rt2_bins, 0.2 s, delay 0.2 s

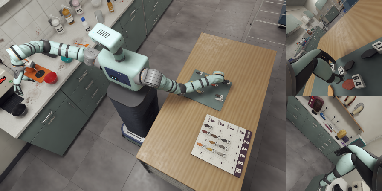R 439 -345 1429, 0 0 -100, 100 0 0, 81, tips 13 -10 103, 18 89 104, 3 90 105. L -422 562 927, -5 -2 -100, 93 36 -5, 27, tips 13 -12 105, 13 -67 105, 5 -36 62. Base. Camera 553 592 2213, -39 -33 -86, -48 87 -12

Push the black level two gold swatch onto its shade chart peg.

0 128 128 128 128 128 128 0 128 128 128 128 128 128 128 128 128 128 128 123 128 128 128 202 128 125 128 128 130 128 128 128 128 128 128 128
